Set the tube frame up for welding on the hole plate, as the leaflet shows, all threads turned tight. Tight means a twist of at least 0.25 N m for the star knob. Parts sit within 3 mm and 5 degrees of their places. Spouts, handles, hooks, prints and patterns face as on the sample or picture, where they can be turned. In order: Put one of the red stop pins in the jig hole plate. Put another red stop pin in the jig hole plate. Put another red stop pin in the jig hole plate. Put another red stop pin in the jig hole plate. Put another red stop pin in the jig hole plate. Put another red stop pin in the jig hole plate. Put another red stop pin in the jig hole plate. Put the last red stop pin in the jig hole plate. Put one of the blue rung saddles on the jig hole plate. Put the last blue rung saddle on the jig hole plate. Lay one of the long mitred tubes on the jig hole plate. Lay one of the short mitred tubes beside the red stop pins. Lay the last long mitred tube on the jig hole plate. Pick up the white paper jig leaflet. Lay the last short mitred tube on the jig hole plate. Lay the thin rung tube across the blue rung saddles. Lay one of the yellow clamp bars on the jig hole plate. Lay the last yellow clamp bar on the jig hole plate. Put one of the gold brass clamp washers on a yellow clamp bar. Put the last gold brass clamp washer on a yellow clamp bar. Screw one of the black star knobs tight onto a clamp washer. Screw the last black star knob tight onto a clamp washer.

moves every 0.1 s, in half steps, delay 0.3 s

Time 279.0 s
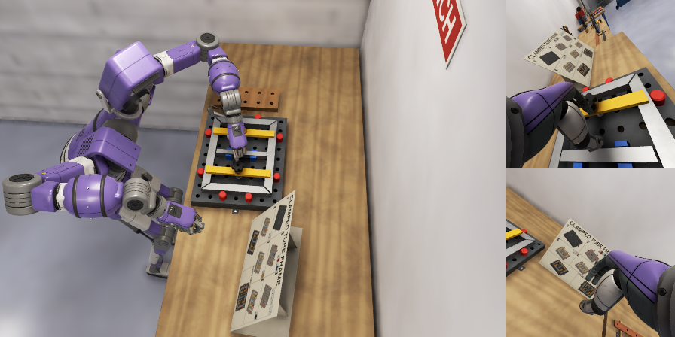C556 R442803402499600500600501492040t515519624i524575626m507575626r490541566e344749397 L474854508500600500470500596031t515489624i516429625m506456574r490460566e443800600

L481500457500494500500i499486500
L467500466500494500500i501493499
L460500479500494500500i502497500e507496489
L457500493500494500500i503501500
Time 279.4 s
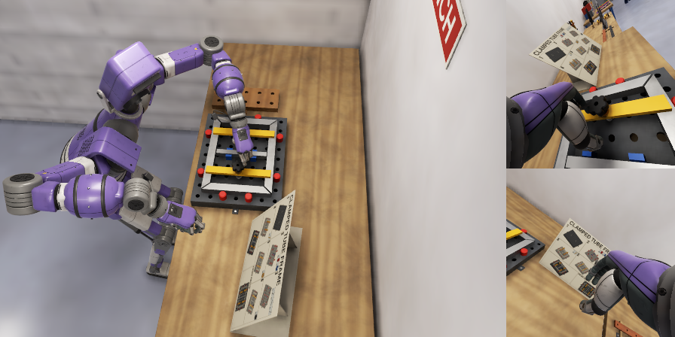C556 R442803402499600500600501492040t515519624i524575626m507575626r490541566e344749397 L476854501499600500466500594037t515489624i513416626m506457574r490460566e447801595

L461500509500494500500i502505501
L468500522500492500500i501507501
L480500532500492500500i501507500
L493502537500492500500i501510500
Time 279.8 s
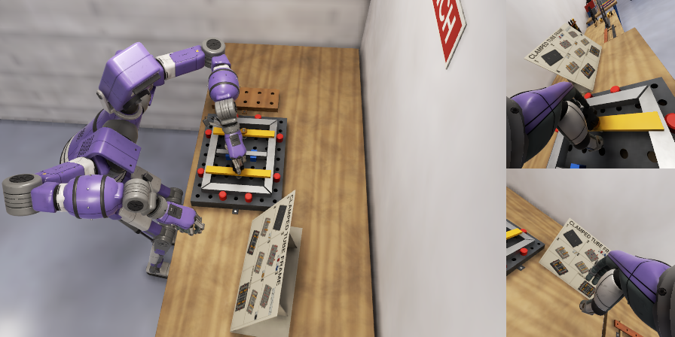C556 R442803402499600500600501492040t515519624i524575626m507575626r490541566e344749397 L467854498500600500461500592040t515489624i515411625m506457574r490460566e447801595

L511502537502492500500i499511500
L527502536502492500500i498510500
L540500525500492500500i497506500
L545502511500490500500i497500500
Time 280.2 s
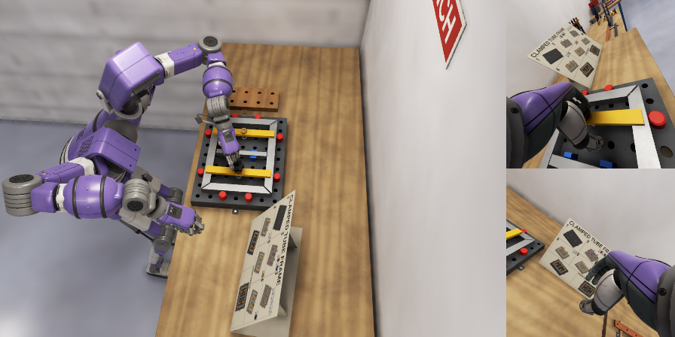C556 R441803402499600500600501492040t515519624i524575626m507575626r490541566e343749397 L464854504499600499457500590037t515489624i519417625m506457574r490460566e443801601

L542502493500490500500i497495500
L537502479502492500500i497491500
L524502466500492500500i497488500
L509502457500492500500i498486501
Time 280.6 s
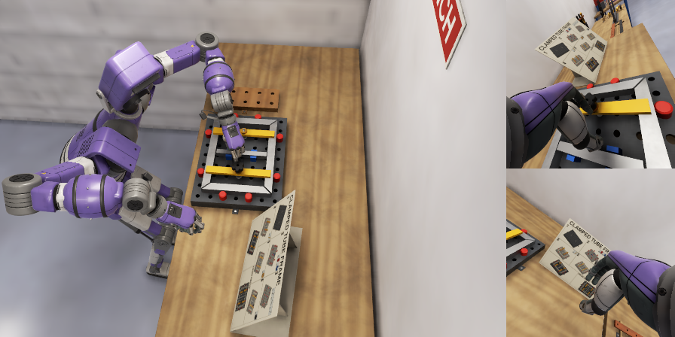C556 R442803402499600500600501492040t515519624i524575626m507575626r490541566e344749397 L471854507500600499452500588031t515489624i516429625m506457574r490460566e442801602

L489500455500494500500i499486500e525502464
L475500458500496500500i500492500e522500470
L466500472500494500500i501496500
L461502485500494500500i502500500
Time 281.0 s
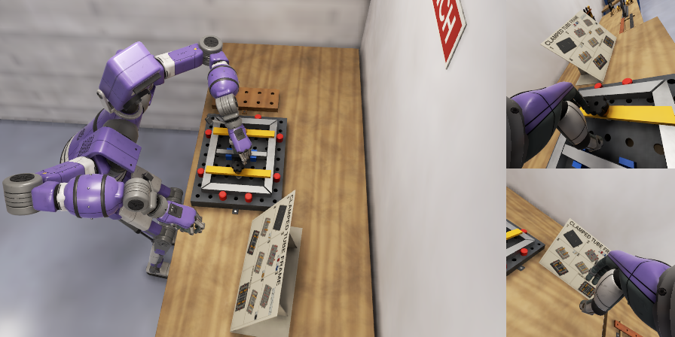C556 R442803402499600500600501492040t515519624i524575626m507575626r490541566e344749397 L475854502499600499447500585037t515489624i513417625m506457574r490460566e447802595

L460500501500494500500i503504501
L463500513500494500500i503507501
L472500528500494500500i502510501
L484502535500492500500i501513501
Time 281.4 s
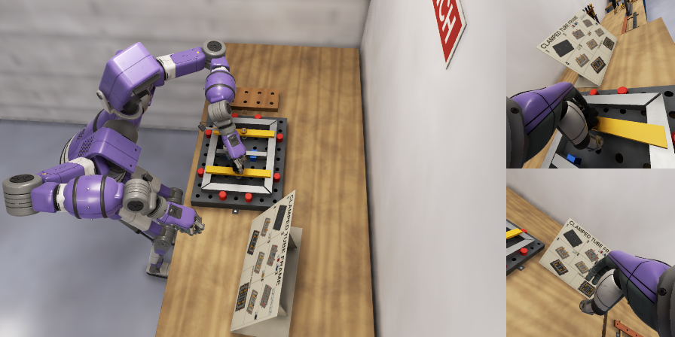C556 R442803402499600500600501492040t515519624i524575626m507575626r490541566e343749397 L467854497500600499443500582042t515489624i514408625m506457574r490460566e448803593

L503502540502492500500i499513500
L519502541502490500500i498511499
L534502532502490500500i497506499
L541502519500490500500i498499500
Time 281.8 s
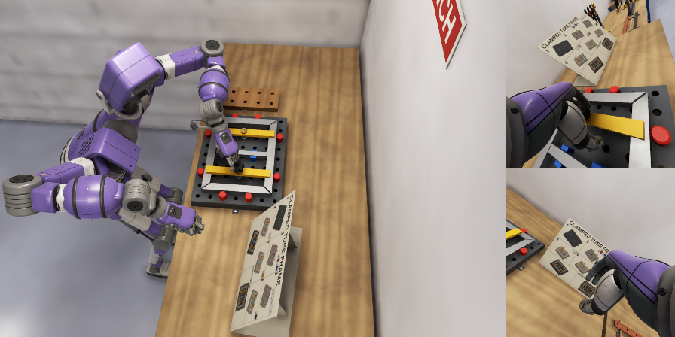C556 R441803402499600500600501492040t515519624i524575626m507575626r490541566e343749397 L462854501500600499440501580038t515489624i519414626m506457574r490460566e444804598

L542502501500492500500i497494500
L537502487500492500500i497490501
L528502472500492500500i497487501e526496466
L517500461500494500500i498485501
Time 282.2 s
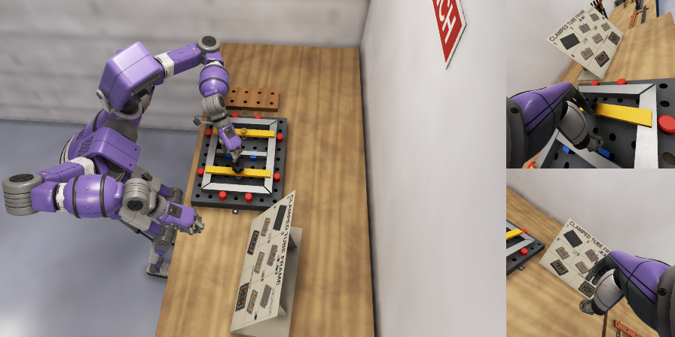C556 R442803402499600500600501492040t515519624i524575626m507575626r490541566e344749397 L469854507500600499435501576031t515489624i516430624m506457574r490460566e443803600

L501500454500494500500i499485500
L483502455500494502500i501491500
L471500466500494500500
L464500477500494500500i503500500
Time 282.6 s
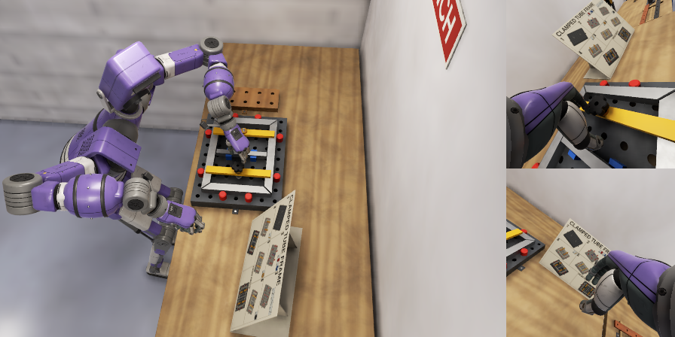C556 R442803402499600500600501492040t515519624i524575626m507575626r490541566e344749397 L473854502500600499432501573037t515489624i513417625m506457574r490460566e448803594

L461500491500494500500i503504500
L462500505500494500500i502507501
L467500520500494500500i501510501
L478502532500494500500i500511501
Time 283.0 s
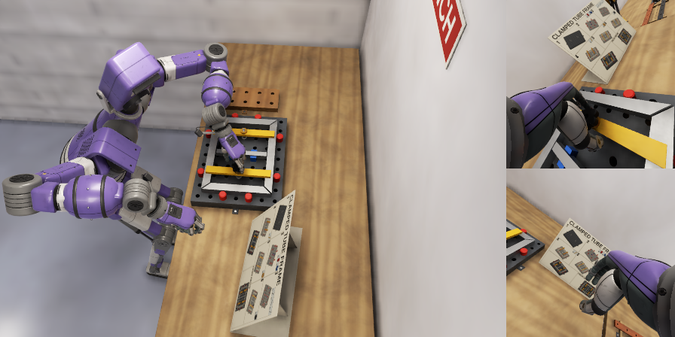C556 R442803402499600500600501492040t515519624i524575626m507575626r490541566e344749397 L467854496500600499428500569042t515489624i515408625m506457574r490460566e450805589

L495502540502492500500i499512500
L511502543502490500500i497511499
L527502536502490500500i497506499
L538502525500490502500i498499500
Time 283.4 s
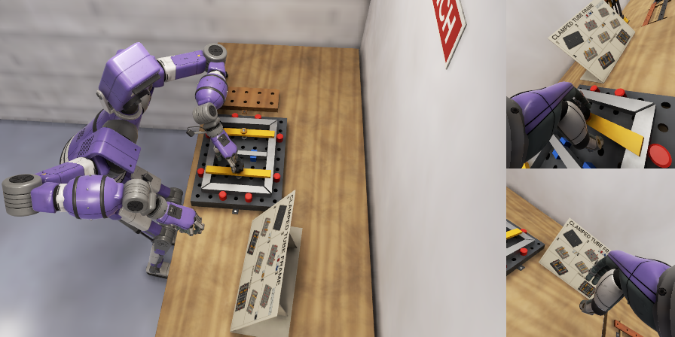C556 R441803401499600500600501492040t515519624i524575626m507575626r490541566e343749397 L461854499500600499426501567039t515489624i518414626m506457574r490460566e447806593

L541502509500492502500i497495500e500490502
L542502495502492500500i497491501e511492487
L534502477502492500500i498488501e522498470
L526502466500492500500i499485501
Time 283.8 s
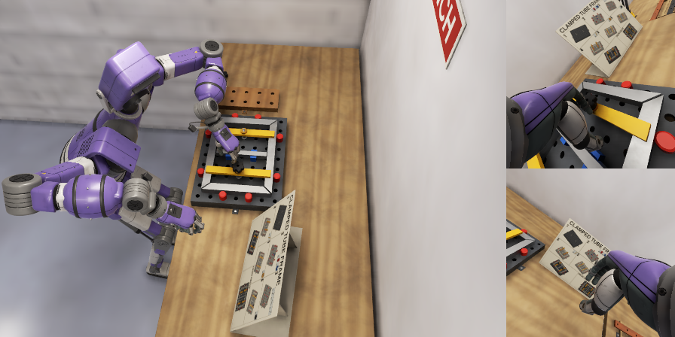C556 R442803402499600500600501492040t515519624i524575626m507575626r490541566e344749397 L466854505499600499422500562031t515489624i516429624m506457574r490460566e445805597

L509502455498494500500i500485500
L497500452500496500500i501490500
L503498464i502496500
L514500477i502500500
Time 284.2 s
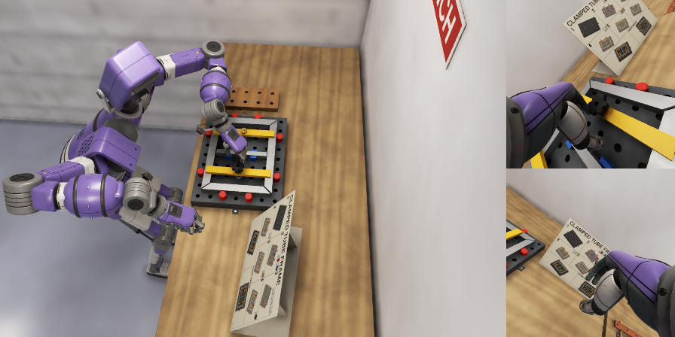C556 R442803402499600500600501492040t515519624i524575626m507575626r490541566e344749397 L472855500500600499418500557038t515489624i513415625m506457574r490460566e449805591

L515500491i501504500
L508500497i501505500
Li500505500
hold
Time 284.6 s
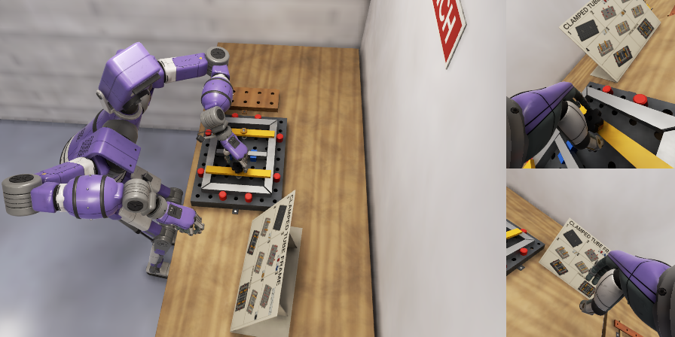C556 R442803402499600500600501492040t515519624i524575626m507575626r490541566e344749397 L473855495500600500417500556039t515489624i515413625m506457574r490460566e452806585

Lt500498500i500503500
Lt500496500i500506500
Lt500496500
Lt500496500i500505500
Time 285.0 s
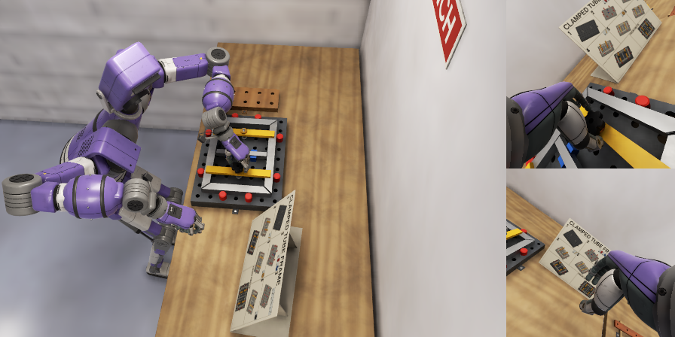C556 R442803402499600500600501492040t515519624i524575626m507575626r490541566e344749397 L474855495500600500418500557036t515489624i515418625m506457574r490460566e452806585

Lt500496500i500500501
hold
Li500505500
Lt501486498i502516497m500500498r500500498
Lt502476495i503526494m500500497r500500497
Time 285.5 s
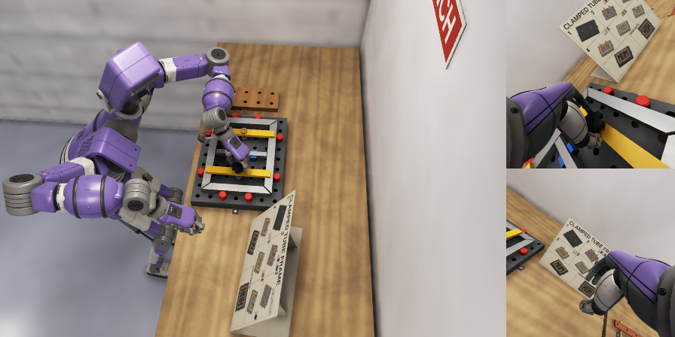C556 R442803402499600500600501492040t515519624i524575626m507575626r490541566e344749397 L474855495500600500418500557029t515484624i515422626m506457574r490460566e452806585

Lt502472493i503528492m500500497
L498500500500502500500t502471492i503529492m500500497r500500497
L500500498500516500500t502471492i504529492m500500497r500500497
L500500500500534500500m500500497
L500500500500556500500m500500497r500500497e490478525
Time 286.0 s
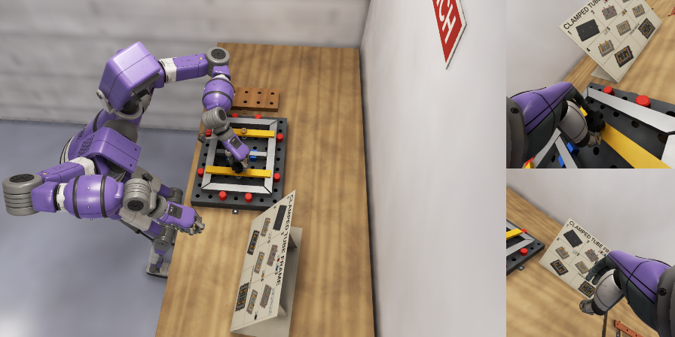C556 R442803402499600500600501492040t515519624i524575626m507575626r490541566e344749397 L474855495500600500418500557026t515482624i514425625m506457571r490460562e452806585

L498500500500570500500
L498500500500576500500m500500497r500499497
L498500500500578502500
L500500500500580502500t504472493m500500497
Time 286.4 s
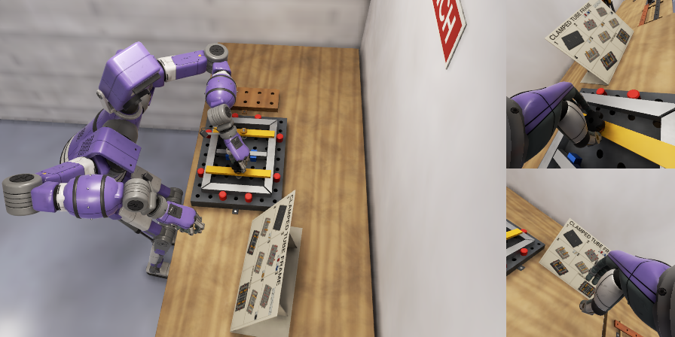C556 R442803402499600500600501492040t515519624i524575626m507575626r490541566e344749397 L474855495500600500448500585026t514481624i515424625m506456567r490459558e450802590

L500500500498580500500m500499498r500499499
L498500500498580500500
L498500500500580500500
L498500500500580500500
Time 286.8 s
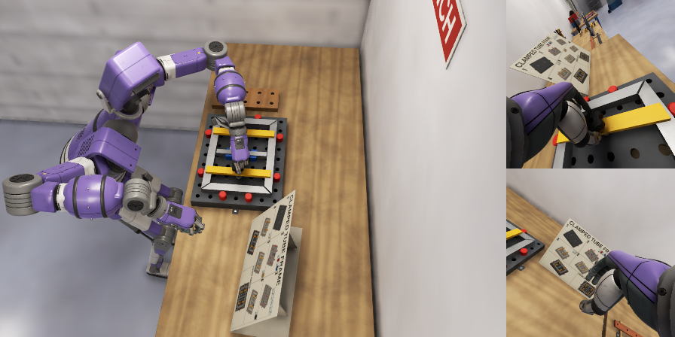C556 R442803402499600500600501492040t515519624i524575626m507575626r490541566e344749397 L474855495499600500501500600026t515481624i515424625m506456564r490458557e451801589

L498500500500580500500
L498500500500582500500e525504434
L498500500500578500500
L498500500500580500500
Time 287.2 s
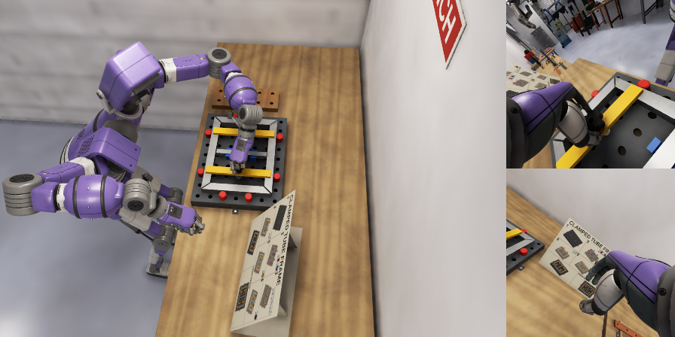C556 R442803402499600500600501492040t515519624i524575626m507575626r490541566e344749397 L474855495499600500554500584026t514481624i515424625m506455563r490458556e455805579

L498500500500580500500
L498500500500580500500e515488427
L498500502502580498500
L498500502502580498500
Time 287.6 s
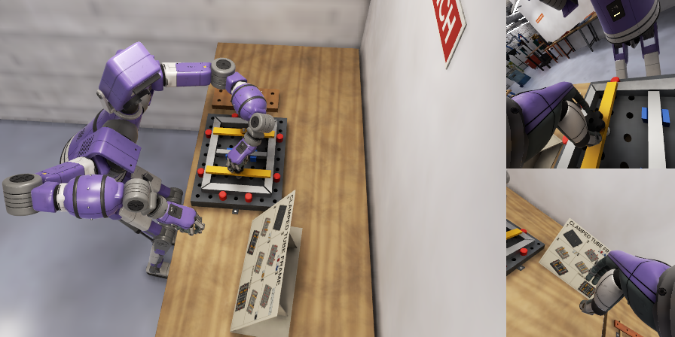C556 R442803402499600500600501492040t515519624i524575626m507575626r490541566e344749397 L474855495499600500587501549027t515482624i514425625m506455563r490458556e459805565

L498500502502578500500e505482435
L498500504502560500500e505474454
L500500504502542500500t497470492i505528492m500499499r500499499e502474470
L500500504502530500500e500478478
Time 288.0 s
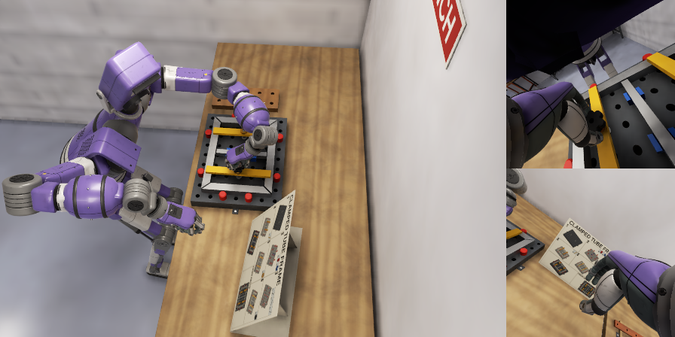C556 R442803402499600500600501492040t515519624i524575626m507575626r490541566e344749397 L474855494500600500600500496027t519482624i514425625m506455563r490458556e461802551

L500500502500500500500e500500500
Lt494470492
hold
hold
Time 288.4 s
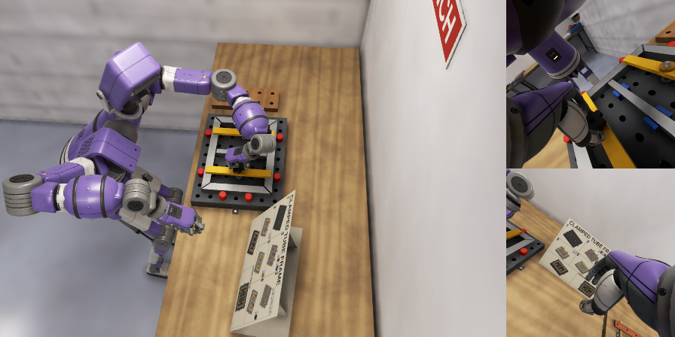C556 R442803402499600500600501492040t515519624i524575626m507575626r490541566e344749397 L473855494499600500598501481028t519482624i514425625m506455562r490457555e462799547

hold
Lt497472493i504527493
L500498500t497486498i502513498
L500496500t500501500i501500500
L500488500i500499500
L500480502t500501500i500498500
L500464502t500501500i500498500e502472504
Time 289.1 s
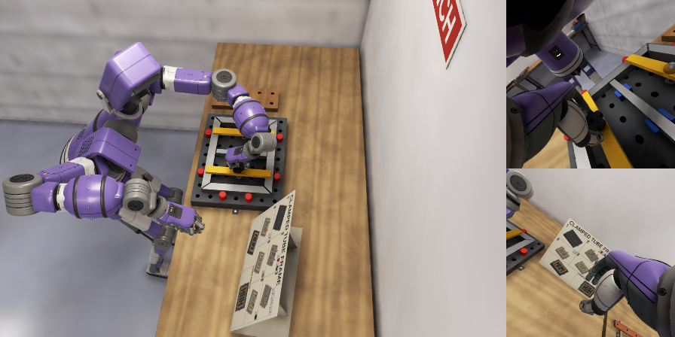C556 R442803402499600500600501492040t515519624i524575626m507575626r490541566e344749397 L473855494499600500598501481029t519484625i514424625m506455562r490457555e462800548

L498454506500498500500t499503500i500497500m500500501r500500501e503456510
L497450520500490500500t498507500i500493500m500501505r500502505e500458532
L493456543500478500500i501494500m500501506r500501505
L489470569500466500500t498504500m500500506r500501505
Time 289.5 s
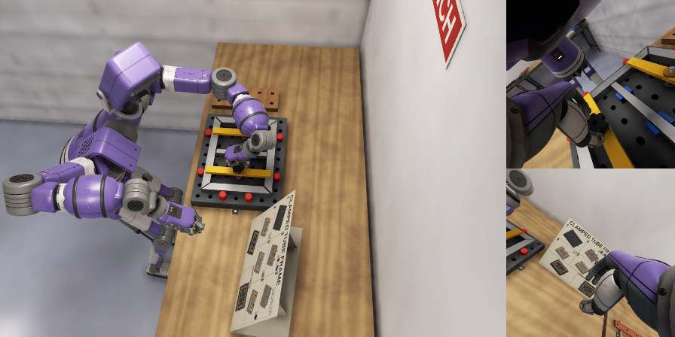C556 R442803402499600500600501492040t515519624i524575626m507575626r490541566e344749397 L473849495500600500598500481032t519485625i514422625m506455562r490457555e462794549

L487484591500454500500t498501500m500500506r500501505
L484496609500446500500m500501505r500501505e464496643
L481504622500440502500m500501504r500501504e447498650
L477508626500436502500e427508652
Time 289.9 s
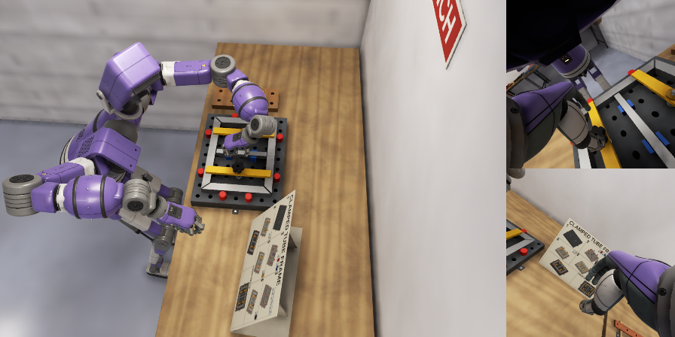C556 R442803402499600500600501492040t515519624i524575626m507575626r490541566e344749397 L472842505500600500600500499041t517491625i515416625m506455569r490458561e460791567

L479512626500436502500
L479516630500436500500
L479520628500438500500
L479522630500436500500
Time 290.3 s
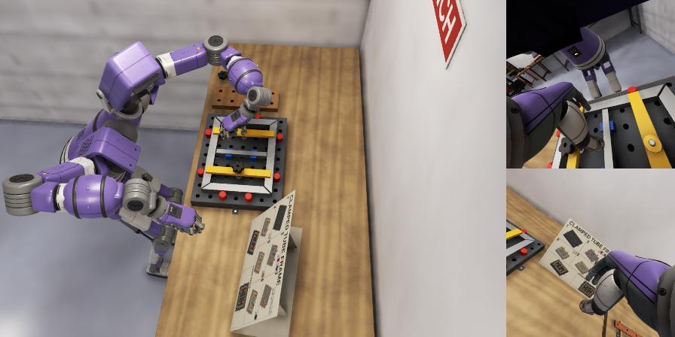C556 R442803402499600500600501492040t515519624i524575626m507575626r490541566e344749397 L467843533500600500589500546040t515491625i515415625m506456574r490460566e446792597

L479522630500436502500
L479522626500436502500
L479522628502438500500
L479522628502444500500
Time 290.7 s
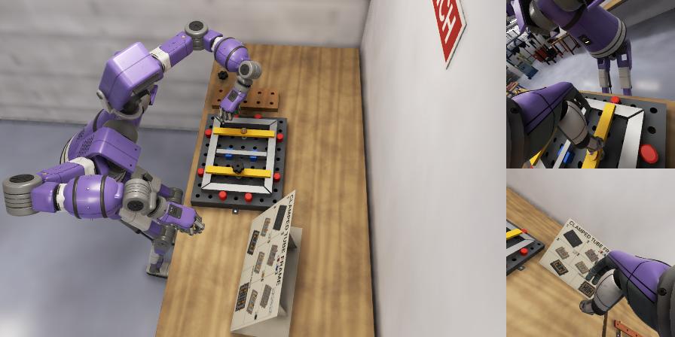C556 R442803402499600500600501492040t515519624i524575626m507575626r490541566e343749397 L463847559500600499560500580040t515491625i515415625m506456574r490460566e422794618

L479520626500454500500
L479522628500470500500
L479524630
L479522624
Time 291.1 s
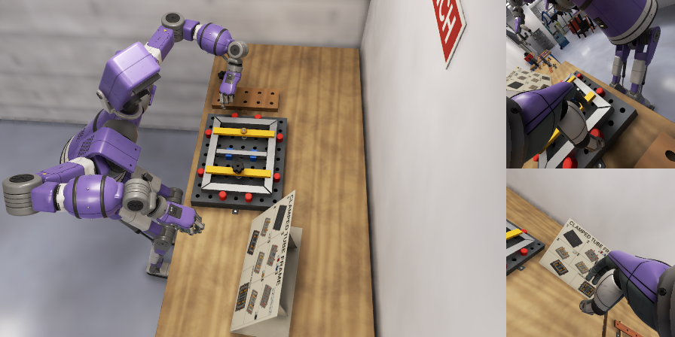C556 R442803402499600500600501492040t515519624i524575626m507575626r490541566e343749397 L459851585500600499523501597040t515491625i515415625m506456574r490460566e399793627

L479522626
L479524626
L481526626
L482532618
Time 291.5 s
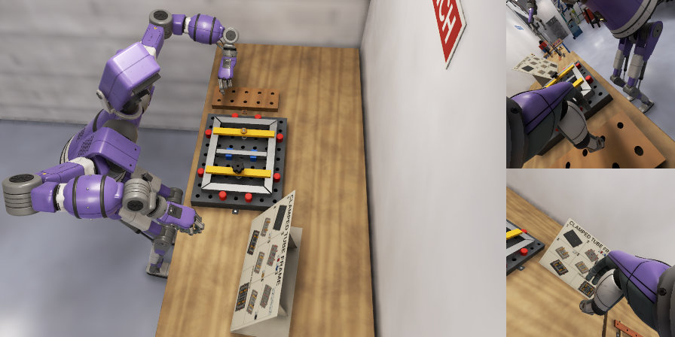C556 R442803402499600500600501492040t515519624i524575626m507575626r490541566e344749397 L454856611500600499518501598040t515491625i515415625m506456574r490460566e392793628

L484538607
L486542585
L492540561
L497536536
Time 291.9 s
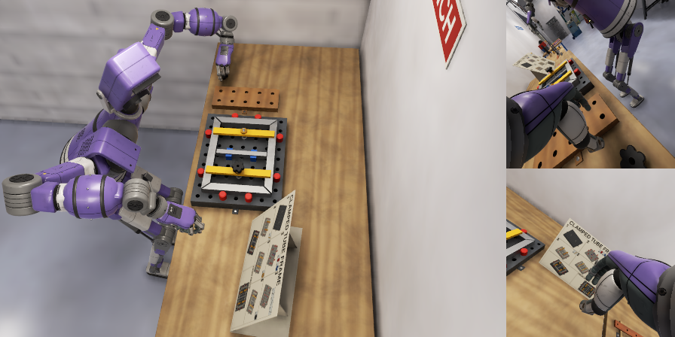C556 R442803402499600500600501492040t515519624i524575626m507575626r490541566e344749397 L450862636500600499518501598040t515491625i515415625m506456574r490460566e397795627

L499526516e524506494
L500514504
L502504500502500500500
hold
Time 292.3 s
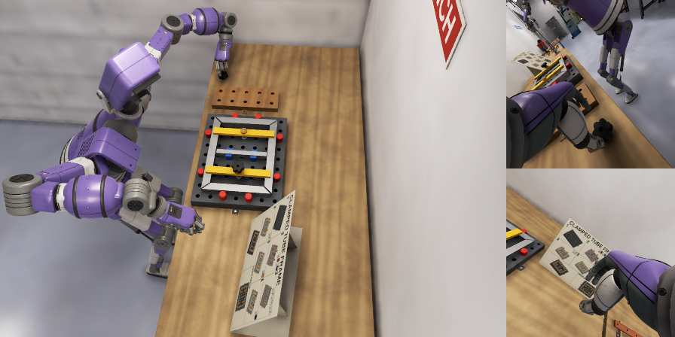C556 R442803402499600500600501492040t515519624i524575626m507575626r490541566e344749397 L448869644500600499518501598040t515491625i515415625m506456574r490460566e404798625

hold
L502508502500502500500t500498500i500503500
L502518502t500496500i500505500
L500526500i500505500
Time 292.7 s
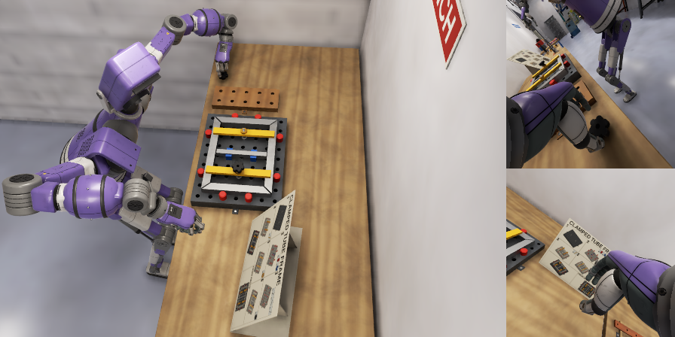C556 R442803402499600500600501492040t515519624i524575626m507575626r490541566e344749397 L448870644500600500518500598040t515491625i515415625m506456574r490460566e405798625

L500528500t500496500i500505500
L500526500t500497500i500505500
L502518500t500497500i500505500
L500510500t500496500i500505500
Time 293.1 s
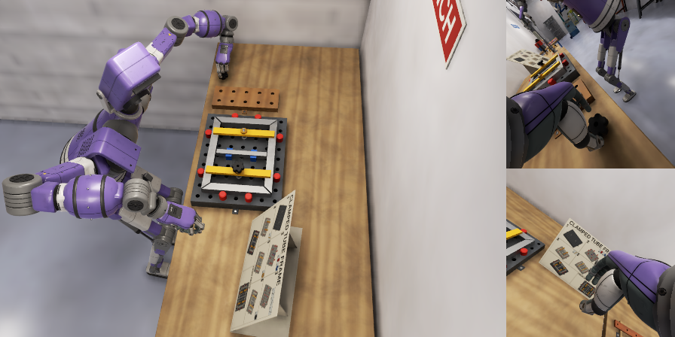C556 R442803402499600500600501492040t515519624i524575626m507575626r490541566e344749397 L449874645500600500519500598034t515488625i515420625m506456574r490460566e407800624

Lt500496500i500505500
Lt500496500i500505500
Lt500495500i500505500
Lt500499500i500501500
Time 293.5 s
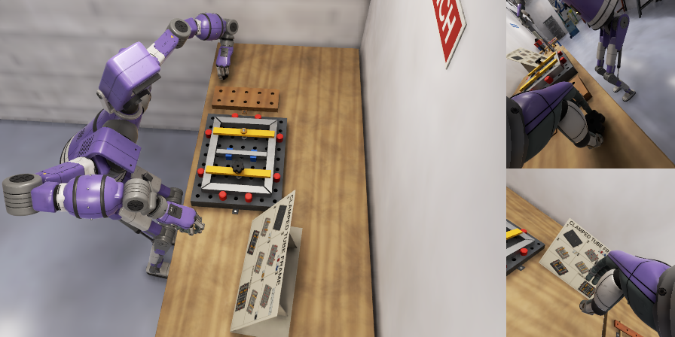C556 R442803402499600500600501492040t515519624i524575626m507575626r490541566e344749397 L449877645500600500519500598027t515484625i515426625m506456574r490460566e408801624

Lt500494499i501506499m500500499r500500499
Lt500489498i501511497m500500497r500500497
L500498500t501485497i502515496
L500492500m500500497r500500497
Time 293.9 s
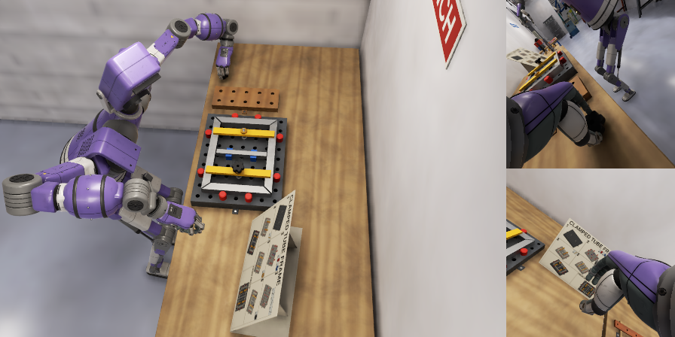C556 R442803402499600500600501492040t515519624i524575626m507575626r490541566e344749397 L449877645500600500519500598024t515482625i515429626m506456574r490460566e408801624

L500484500t501485497i502515497m500500497r500500497
L504472494500498500500m500500497
L509458485500492500500m500500497r500500497
L520448468500482500500
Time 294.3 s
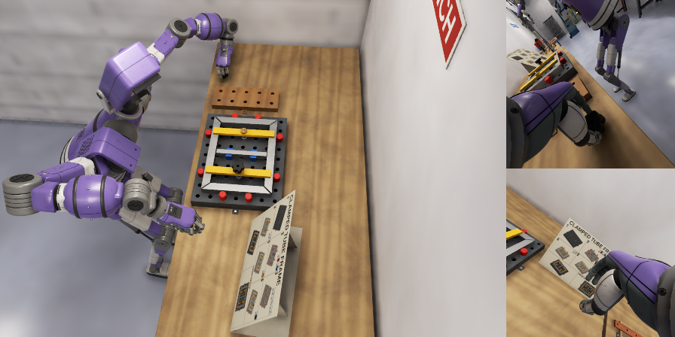C556 R442803402499600500600501492040t515519624i524575626m507575626r490541566e344749397 L449875645500600500519500598022t515480624i516430625m507456569r490460561e408800624

L527444454500472500500m500500497r500499497
L537442435500460500500
L542444421500452500500m500500497r500499498
L546454410498448500500
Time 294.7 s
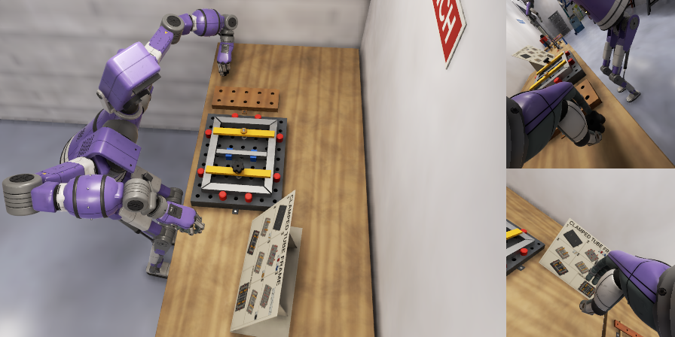C556 R442803402499600500600501492040t515519624i524575626m507575626r490541566e344749397 L452866639500600501508499600022t515480624i516430626m507456567r490459559e400796626

L547466402498444498500m500499498r500499499
L545476399498442498500e456496505
L541480397500440500500e464498505
L540478393500438500500e474500502
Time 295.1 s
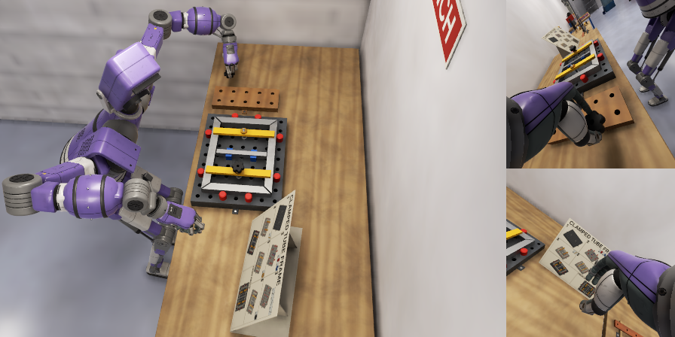C556 R442803402499600500600501492040t515519624i524575626m507575626r490541566e344749397 L462856619500600501468499595022t515480624i516430626m507456563r490458556e390792628

L538478391498438498500
L532480391498440498500
L530478388498446498500
L528476384498466498500
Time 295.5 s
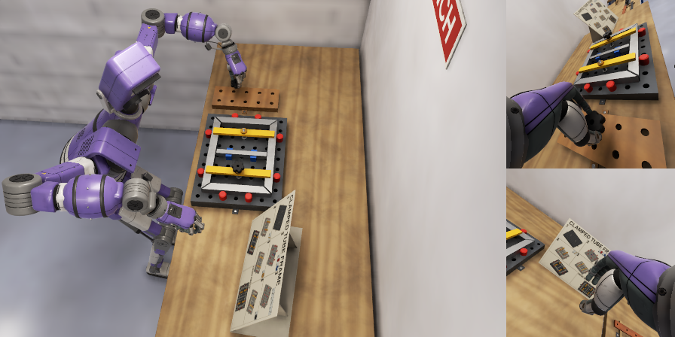C556 R442803402499600500600501492040t515519624i524575626m507575626r490541566e344749397 L470851597499600501431499572022t515480624i516430626m507455563r490458556e384792628

L525476378
L519478378
L515482381
L510490389
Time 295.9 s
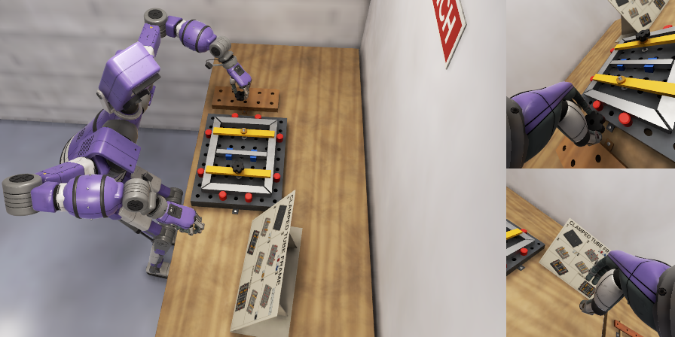C556 R442803402499600500600501492040t515519624i524575626m507575626r490541566e344749397 L476846573500600500418500557022t515480624i516430626m507455563r490458556e392792628

L507500399
L504514419e567504477
L502522440e549506480
L499522464e529504488
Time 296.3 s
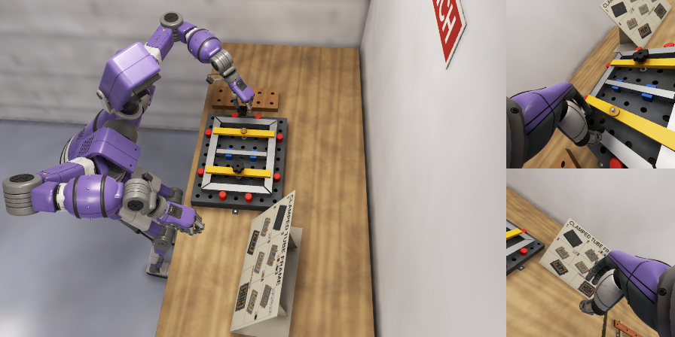C556 R442803402499600500600501492040t515519624i524575626m507575626r490541566e344749397 L477845553500600500418500557022t515480624i516430626m507455563r490458556e409795624

L499520484e514508493
L500512494
hold
hold
